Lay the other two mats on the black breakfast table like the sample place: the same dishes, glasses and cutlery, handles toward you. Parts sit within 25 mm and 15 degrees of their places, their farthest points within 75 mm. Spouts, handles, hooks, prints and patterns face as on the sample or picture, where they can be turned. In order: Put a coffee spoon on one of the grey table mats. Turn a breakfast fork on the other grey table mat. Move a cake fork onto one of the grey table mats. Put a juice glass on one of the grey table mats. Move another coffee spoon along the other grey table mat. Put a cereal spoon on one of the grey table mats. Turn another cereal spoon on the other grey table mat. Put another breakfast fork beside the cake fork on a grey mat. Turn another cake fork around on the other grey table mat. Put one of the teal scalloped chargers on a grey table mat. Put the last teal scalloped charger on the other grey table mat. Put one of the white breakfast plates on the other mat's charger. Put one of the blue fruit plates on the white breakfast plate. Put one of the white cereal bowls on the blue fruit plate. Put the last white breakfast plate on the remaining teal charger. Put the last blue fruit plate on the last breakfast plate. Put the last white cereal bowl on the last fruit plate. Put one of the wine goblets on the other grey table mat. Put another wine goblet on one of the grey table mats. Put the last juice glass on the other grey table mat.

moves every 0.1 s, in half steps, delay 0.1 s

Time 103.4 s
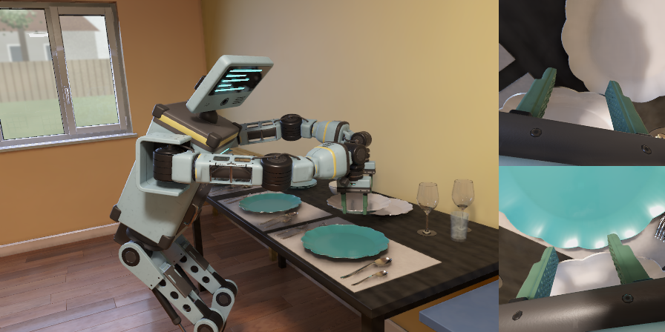C511 R588618582502600504407500537059e519566543 L610618640498600496593500464058e546549682

R476494466508492497500 L457496418492498503500
R465494432506490498500 L441494387494496502500
R455492414506488498500 L430494371494494502500
R451492408508486497500 L424494363492492503500
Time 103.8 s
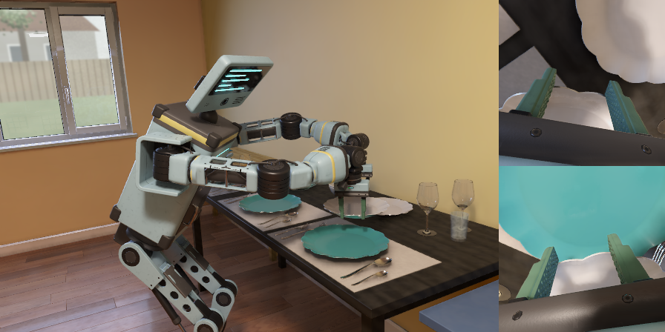C511 R582618568502600504406501533059e515568529 L602618626498600496594500467059e545547679

R449494406509486499500 L421494362491492501500
R451496408507486500500 L424494363491492501500
R453494415506486498500 L429494369493492500500
R462494434506488498500 L438494387493494500500
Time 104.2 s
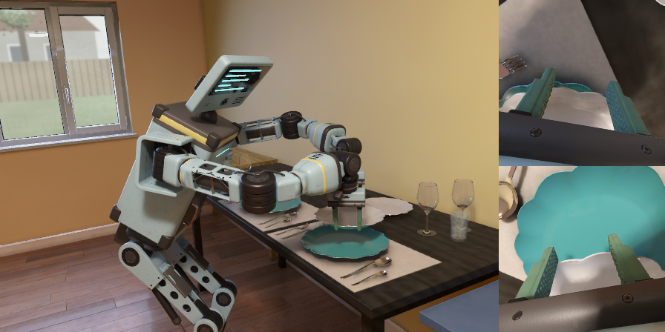C511 R571617542502600505404501527059e504570505 L587618602498600496596500473059e545545668

R470496457507488500500 L450494411491494501500
R485496489 L469494441
hold
L493494476
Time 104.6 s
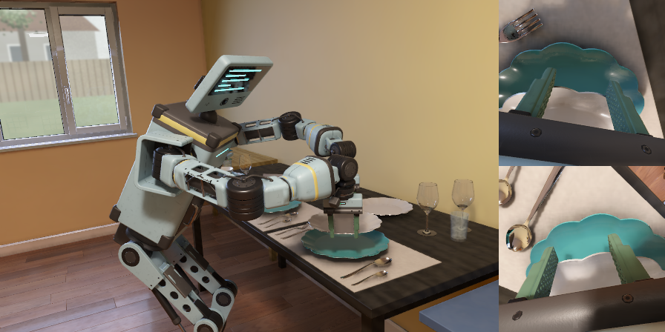C511 R566617530502600505403501524060e495570494 L580618590499600496597500477059e544545658

hold
hold
R503516529 L492516481
R507538534 L494538487
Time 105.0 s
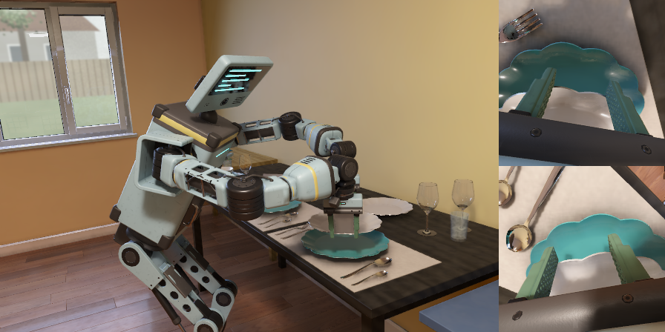C511 R566618530502600505403501524059e495570494 L580618590499600496597500476059e544545658

R507548534 L494546487
R505544528 L492540481
R503534525506494498500 L490532478
R502524523 L490522478493500500500
